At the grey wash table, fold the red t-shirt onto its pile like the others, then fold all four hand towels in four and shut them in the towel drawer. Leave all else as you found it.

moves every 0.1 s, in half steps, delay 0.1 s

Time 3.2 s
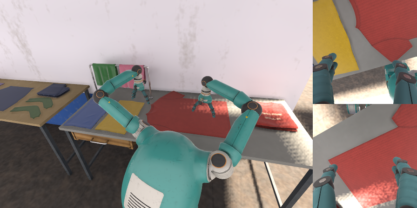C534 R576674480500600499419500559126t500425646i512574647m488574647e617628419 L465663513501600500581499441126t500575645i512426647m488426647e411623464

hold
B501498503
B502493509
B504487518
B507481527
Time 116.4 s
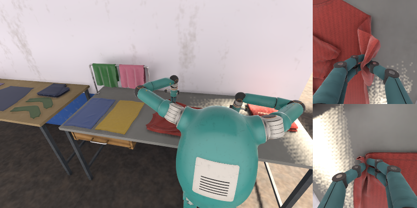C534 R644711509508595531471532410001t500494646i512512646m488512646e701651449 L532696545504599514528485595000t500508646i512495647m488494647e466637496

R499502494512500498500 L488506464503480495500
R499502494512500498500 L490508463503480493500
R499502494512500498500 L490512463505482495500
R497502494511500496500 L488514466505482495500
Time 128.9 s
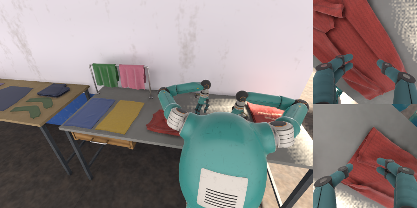C534 R628697466500600500405500470055t500463645i512536647m488535646e698645443 L587693504498600497587504550056t500537645i512464647m488464647e512647504

R492508489500524500500 L569504512504526497500
R490506490500524500500 L566504509502526498500
R492506489500524500500 L564504507502526498500
R492508491500522500500 L562504503504526497500
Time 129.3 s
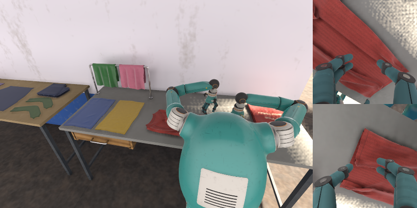C534 R626698464500600500401500488055t500463645i512536647m488535646e698646443 L601694506499600498595502531056t500537645i512464647m488464647e526647505

R493508493500522500500 L559504502504526497500
R493508495500522500500 L557506498502526498500
R495508495500518500500e498498502 L552508497502524498500
R497508494500516500500 L550510495502522498500
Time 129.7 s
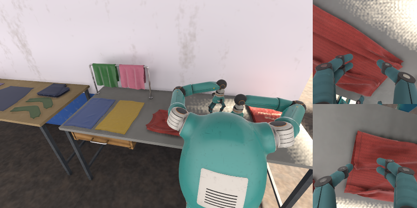C534 R625700463500600500400500502055t500463645i512536647m488535646e697647444 L612695506499600500599501514056t500537645i512464647m488464647e538647504

R497508494500514500500 L550512493500522498500
R495512495500514500500 L548516494500522500500
R495512497500514500500 L546520494500522500500
R495512497500514500500 L544520494500522498500
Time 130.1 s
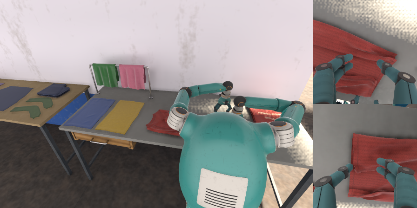C534 R624702462500600500401500514055t500463645i512536647m488535646e696648444 L624699504500600499600500495056t500537645i512464647m488464647e548648502

R497512496500512500500 L542520495502520498500
R498510498500510500500 L537520493502518500500
R498510498500510502500 L533518494500516500500
R498510498500510502500 L528516495500514500500
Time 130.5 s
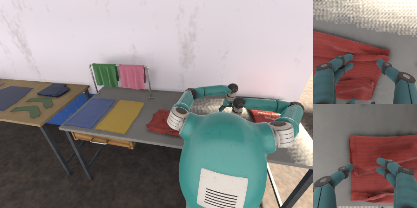C534 R623705461500600500403500522055t500463645i512536647m488535646e696650444 L632703503500600500598500481056t500537645i512464647m488464647e557649498

R498508500500508500500 L524516496500512500500
R498506500500508500500 L520514497500512498500
R500506500500506500500 L518510497500510498500
R500504500500504500500 L514508498500506500500
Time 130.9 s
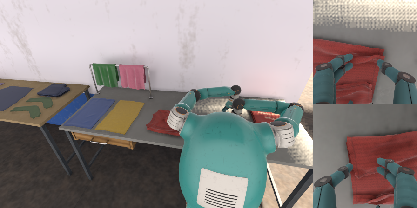C534 R623706461500600500404500527055t500463645i512536647m488535646e696652444 L636706502500600500597500474056t500537645i512464647m488464647e561650496

R500504500500504500500 L511506496500506500500
L508504497
R500502500500502500500 L504502499
hold
